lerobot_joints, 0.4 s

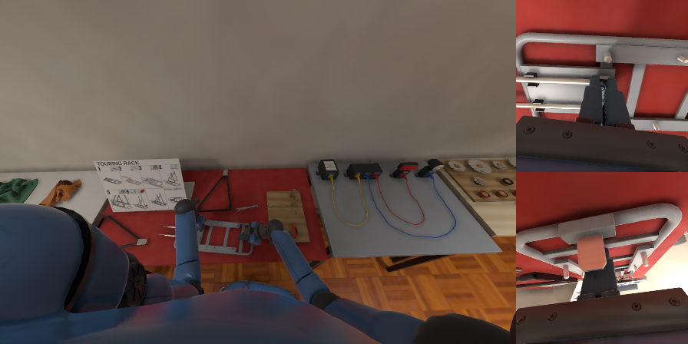R joints -34 3 74 45 -61 -77, 365 141 24, -6 70 -71, -100 -8 0, 0. L joints 27 -5 97 0 -93 150, 370 360 36, 0 0 -100, -6 -100 0, 9. Torso joints 742. Base. Camera 102 11 902, 61 10 -78, 17 -99 0
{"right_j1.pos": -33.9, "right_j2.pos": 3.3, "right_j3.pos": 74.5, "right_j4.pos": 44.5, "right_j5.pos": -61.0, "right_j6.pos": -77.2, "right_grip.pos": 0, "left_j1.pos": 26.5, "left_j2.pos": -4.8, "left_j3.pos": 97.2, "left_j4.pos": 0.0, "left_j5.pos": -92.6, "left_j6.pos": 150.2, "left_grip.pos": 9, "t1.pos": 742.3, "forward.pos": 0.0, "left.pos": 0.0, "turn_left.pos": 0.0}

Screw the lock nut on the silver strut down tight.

{"right_j1.pos": -34.2, "right_j2.pos": 3.7, "right_j3.pos": 73.0, "right_j4.pos": 44.2, "right_j5.pos": -60.2, "right_j6.pos": -77.4, "right_grip.pos": 0, "left_j1.pos": 26.4, "left_j2.pos": -4.7, "left_j3.pos": 97.0, "left_j4.pos": -0.1, "left_j5.pos": -92.3, "left_j6.pos": 115.0, "left_grip.pos": 0, "t1.pos": 741.8, "forward.pos": 0.1, "left.pos": -0.2, "turn_left.pos": 0.0}
